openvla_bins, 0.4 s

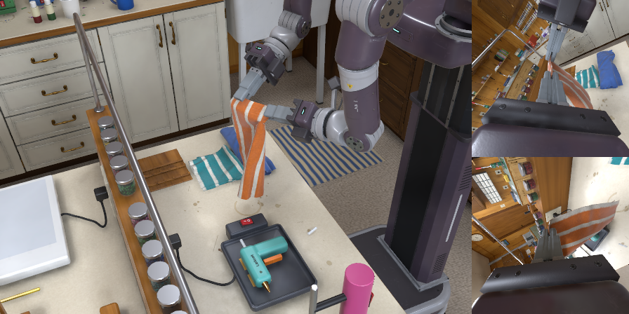R 14 -141 1218, -57 81 -14, 47 47 75, 3. L 80 -99 1156, -76 -22 62, 51 38 77, 3. Base. Camera 1780, -4 -76 -64

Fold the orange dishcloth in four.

136 126 131 142 142 138 0 130 131 130 141 145 130 12 128 128 128
